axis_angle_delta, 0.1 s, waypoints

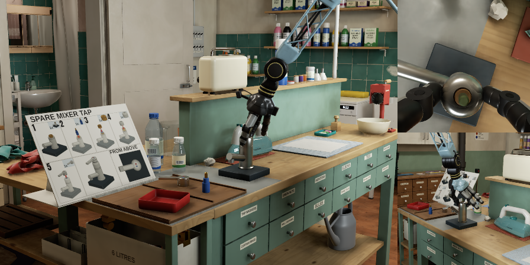R 731 246 141, 37 10 -92, 35 -94 4, 44, tips 0 -37 175, 30 117 164, 0 30 178, -30 120 161. Camera -391 1740 482, 66 -73 -17, -74 -67 0

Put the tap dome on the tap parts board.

position: 0.0 0.0 0.6; gripper: 2.9; thumb: 0.0 2.8 -1.0; index: 0.0 -1.2 0.9; middle: 0.0 -3.8 -1.6; ring: 0.0 -1.5 1.0
